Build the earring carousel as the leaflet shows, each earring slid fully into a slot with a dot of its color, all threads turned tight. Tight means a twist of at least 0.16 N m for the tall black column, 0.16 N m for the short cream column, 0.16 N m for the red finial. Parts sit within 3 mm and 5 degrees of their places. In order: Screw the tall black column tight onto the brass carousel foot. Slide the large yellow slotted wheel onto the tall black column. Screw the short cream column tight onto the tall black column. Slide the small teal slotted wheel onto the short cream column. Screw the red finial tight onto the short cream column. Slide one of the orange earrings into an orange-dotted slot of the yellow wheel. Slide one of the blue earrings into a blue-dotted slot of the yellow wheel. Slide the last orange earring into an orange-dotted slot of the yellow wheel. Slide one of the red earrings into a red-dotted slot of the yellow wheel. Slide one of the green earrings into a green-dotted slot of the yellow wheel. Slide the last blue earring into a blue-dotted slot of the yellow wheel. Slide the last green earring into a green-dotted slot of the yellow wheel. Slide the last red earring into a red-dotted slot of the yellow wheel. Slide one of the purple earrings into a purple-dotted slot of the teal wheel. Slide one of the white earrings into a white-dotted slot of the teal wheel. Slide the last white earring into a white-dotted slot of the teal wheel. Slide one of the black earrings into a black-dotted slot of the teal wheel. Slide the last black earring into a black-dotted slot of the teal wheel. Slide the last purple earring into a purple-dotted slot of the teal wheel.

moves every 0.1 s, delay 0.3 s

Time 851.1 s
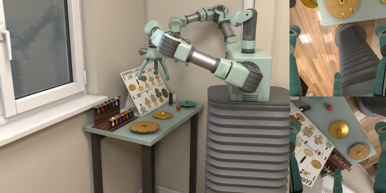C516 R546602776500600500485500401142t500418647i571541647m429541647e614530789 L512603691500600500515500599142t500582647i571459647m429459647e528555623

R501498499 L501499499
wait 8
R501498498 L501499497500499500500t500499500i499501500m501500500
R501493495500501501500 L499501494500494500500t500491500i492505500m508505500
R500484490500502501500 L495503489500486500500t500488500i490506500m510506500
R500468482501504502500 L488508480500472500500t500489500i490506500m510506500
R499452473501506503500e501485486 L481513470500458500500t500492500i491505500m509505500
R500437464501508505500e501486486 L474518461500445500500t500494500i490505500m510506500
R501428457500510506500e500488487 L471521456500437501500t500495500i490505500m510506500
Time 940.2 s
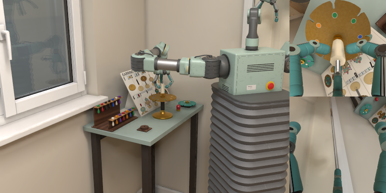C516 R662531745490591541416470545142t500418647i571541647m429541647e730511718 L526639765500600500433500425032t500525633i520488632m479488632e493588704

L501499499500451500500e504537508
L501499499500464500500e507547512
L501499499500469500500
L501499499500471500500
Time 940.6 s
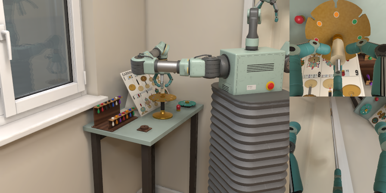C516 R662531745490591541416470545142t500418647i571541647m429541647e730511718 L526638766500600500503500400032t500525633i520488632m479488632e494594705

L502499499500474500500
L502499499500483500500
hold
hold
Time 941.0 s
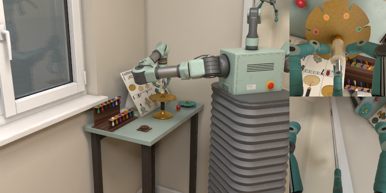C516 R662531745490591541416470545142t500418647i571541647m429541647e730510718 L526639766500600500535500406032t500525633i520488632m479488632e496606708

L501498499
hold
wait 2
L501499499500501500500t500494500i496502500m504502500
L501499499500502500500
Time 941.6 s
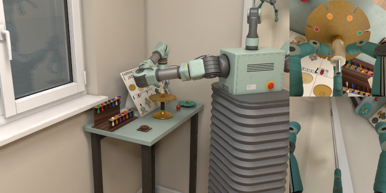C516 R662531745490591541416470545142t500418647i571541647m429541647e730510718 L526639765500600500542500409032t500525633i520488632m479488632e497609709

L501499499500503500500
L501498499500504500500t500496500i496502500m504502500
L501498499500509500500t500502500i496502501m499500500
L501498500500518500500t500499499i498502499m503502499e497490498
L501499500500537500500t500495496i492505494m509505494
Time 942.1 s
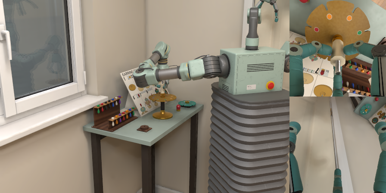C516 R662531745490591541416470545142t500418647i571541647m429541647e730510718 L526639765500600500540500408024t500520633i517490632m482490632e496608708

L501499499500555500500t500491495i490506492m512506492e494480493
L501499499501570500500t500492495i491506493
L501498499501576500500t500491496i491506494m511506494
L501498499501578500500t500491495i490507493m511507493
